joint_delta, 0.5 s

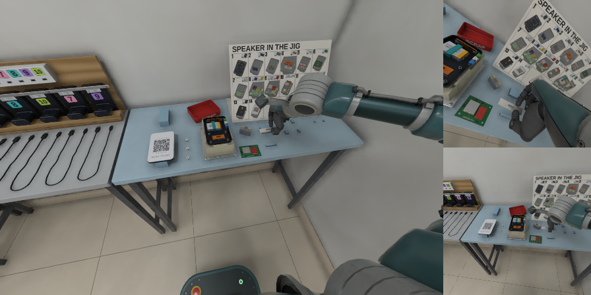R joints 119 71 -121 120 64 -64 64, 512 -267 91, -3 1 -100, 99 -14 -3, 3, tips 18 33 107, 18 57 109, 7 45 63, -10 43 56, -22 42 51. Torso joints 580. Base. Camera 128 -18 497, 63 -11 -77, -18 -98 0

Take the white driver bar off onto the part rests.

R459634492437515592285497t500508495i502491495m500500500r500500500l500500500 B500500500
